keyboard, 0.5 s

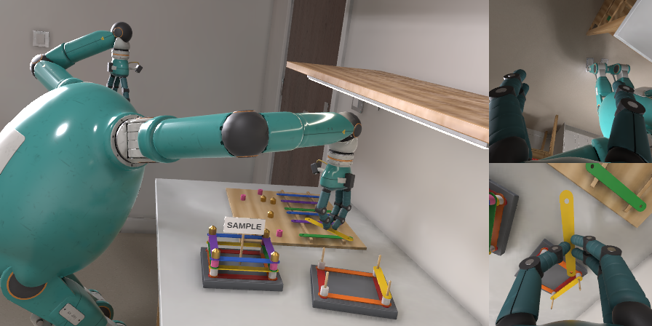R 254 432 1194, 0 100 0, 77 0 64, 0, tips 0 -9 146, 12 9 147, -12 9 147. L -410 301 1837, 0 100 -1, 57 -1 -82, 126, tips 0 75 145, 12 -74 147, -12 -74 147. Base. Camera 537, 3 25 97, 99 -11 0

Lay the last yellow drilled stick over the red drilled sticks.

R> a5 s68 e21 x1
